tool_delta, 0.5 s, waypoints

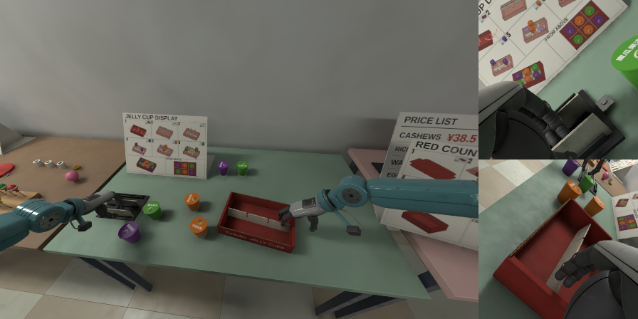R 200 526 278, 5 100 -2, -96 5 27, 80, tips 15 -1 125, 21 94 126, 4 94 125. L -466 539 343, 2 99 13, -11 13 -99, 18, tips 15 -31 124, 21 -63 126, 4 -64 125. Base. Camera 1384, 0 64 77, 100 0 0

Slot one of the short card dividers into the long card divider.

R500500500t500500500i500500500m500500500 L500501505500500500482t500491500i500512500m500510500 B500500500
